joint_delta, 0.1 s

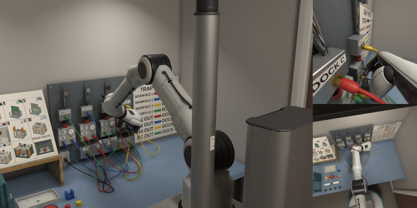R joints 7 48 77 127 -49 -23, 848 -232 134, 53 -8 -84, -7 -100 5, 0, tips 22 53 155, 27 79 158, 9 64 89, -14 61 80, -31 59 72. Torso joints 579. Base. Camera -507 652 689, 75 -61 -25, -63 -77 -1

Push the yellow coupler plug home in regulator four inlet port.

R499498502497503500500t505519489i503479487m500500501r500500500l501500500
